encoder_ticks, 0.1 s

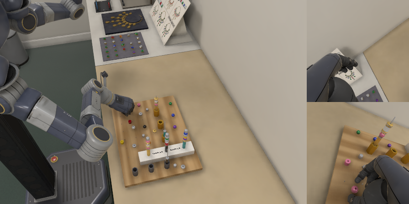R joints 25 56 -112 100 12 -78 116, 436 -11 38, 7 22 -97, 96 -29 0, 15, tips 15 25 124, 15 67 126, 7 44 67, -10 42 59, -22 41 53. L joints 47 76 -28 93 51 -115 13, 505 339 417, 0 0 -100, -100 0 0, 96, tips 15 12 123, 21 -106 124, 4 -106 125, -13 -107 122, -28 -104 102. Torso joints 627. Base. Camera 390 -814 974, 15 65 -74, 97 -23 -1
2336,2685,775,3189,2184,1160,3368,15,15,25,124,15,67,126,7,44,67,-10,42,59,-22,41,53,2585,2918,1734,3108,2634,735,2194,96,15,12,123,21,-106,124,4,-106,125,-13,-107,122,-28,-104,102,627,0,0,2048

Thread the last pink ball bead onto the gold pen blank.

2336,2685,775,3189,2183,1160,3368,18,16,23,124,15,70,125,6,45,71,-10,42,63,-21,39,58,2585,2918,1734,3107,2634,735,2194,96,15,12,123,21,-106,124,4,-106,125,-13,-107,122,-28,-104,102,627,0,0,2048
